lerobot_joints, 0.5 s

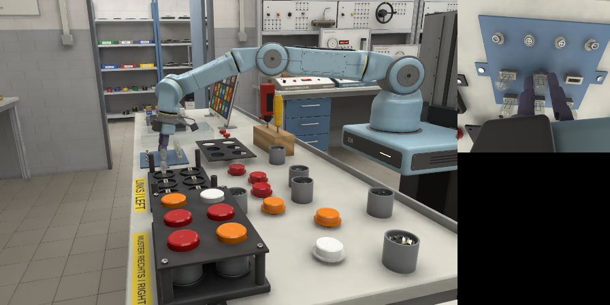R joints 15 77 7 34 -21 68 -49, 801 -151 36, 20 5 -98, 29 -96 1, 19. Torso joints 522. Base. Camera 831 952 335, -21 -94 -28, -97 23 -3
{"j1.pos": 14.8, "j2.pos": 77.3, "j3.pos": 7.5, "j4.pos": 34.4, "j5.pos": -20.7, "j6.pos": 67.9, "j7.pos": -48.6, "grip.pos": 26, "t1.pos": 522.5, "forward.pos": 0.0, "left.pos": 0.0, "turn_left.pos": 0.0}

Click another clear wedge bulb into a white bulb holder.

{"j1.pos": 14.0, "j2.pos": 73.9, "j3.pos": 7.1, "j4.pos": 36.4, "j5.pos": -20.9, "j6.pos": 69.5, "j7.pos": -48.2, "grip.pos": 14, "t1.pos": 522.6, "forward.pos": 0.0, "left.pos": -0.2, "turn_left.pos": 0.0}
